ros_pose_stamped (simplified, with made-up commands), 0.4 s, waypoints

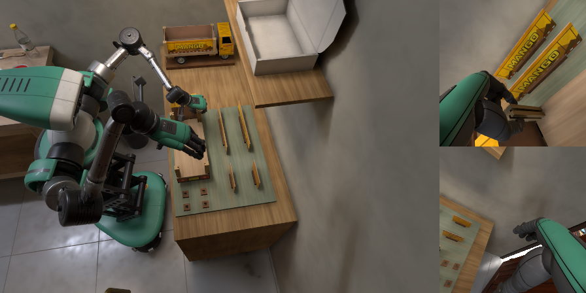R 492 -192 627, 0 0 -100, 100 0 0, 96, tips 15 -12 123, 21 106 124, 4 106 125, -13 107 122, -28 104 102. L 504 264 188, -5 27 -96, -99 -14 1, 13, tips 15 -26 124, 16 -63 126, 6 -45 63, -10 -42 56, -22 -41 51. Base. Camera 594 -563 1275, 1 50 -87, 100 1 2
right_pose: {position: {x: 0.4918, y: -0.1920, z: 0.6269}, orientation: {x: -0.707, y: -0.707, z: 0.001, w: 0.001}}
right_gripper: {position: 0.0960}
right_thumb: {thumb_x: 0.0149, thumb_y: -0.0120, thumb_z: 0.1231}
right_index: {index_x: 0.0211, index_y: 0.1056, index_z: 0.1242}
right_middle: {middle_x: 0.0039, middle_y: 0.1063, middle_z: 0.1253}
right_ring: {ring_x: -0.0126, ring_y: 0.1067, ring_z: 0.1216}
right_little: {little_x: -0.0282, little_y: 0.1043, little_z: 0.1022}
left_pose: {position: {x: 0.5037, y: 0.2639, z: 0.1877}, orientation: {x: -0.748, y: 0.650, z: 0.107, w: 0.085}}
left_gripper: {position: 0.0126}
left_thumb: {thumb_x: 0.0155, thumb_y: -0.0263, thumb_z: 0.1244}
left_index: {index_x: 0.0159, index_y: -0.0628, index_z: 0.1258}
left_middle: {middle_x: 0.0064, middle_y: -0.0449, middle_z: 0.0629}
left_ring: {ring_x: -0.0101, ring_y: -0.0424, ring_z: 0.0560}
left_little: {little_x: -0.0218, little_y: -0.0414, little_z: 0.0509}
base: {forward: 0.0000, left: 0.0000, turn_left: 0.000}

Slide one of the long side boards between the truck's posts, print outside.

right_pose: {position: {x: 0.4918, y: -0.1919, z: 0.6269}, orientation: {x: -0.707, y: -0.707, z: 0.001, w: 0.001}}
left_pose: {position: {x: 0.5137, y: 0.2626, z: 0.2127}, orientation: {x: -0.752, y: 0.644, z: 0.110, w: 0.090}}
left_gripper: {position: 0.0206}
left_thumb: {thumb_x: 0.0150, thumb_y: -0.0214, thumb_z: 0.1244}
left_index: {index_x: 0.0150, index_y: -0.0716, index_z: 0.1258}
left_middle: {middle_x: 0.0064, middle_y: -0.0431, middle_z: 0.0730}
left_ring: {ring_x: -0.0100, ring_y: -0.0413, ring_z: 0.0617}
left_little: {little_x: -0.0213, little_y: -0.0398, little_z: 0.0555}
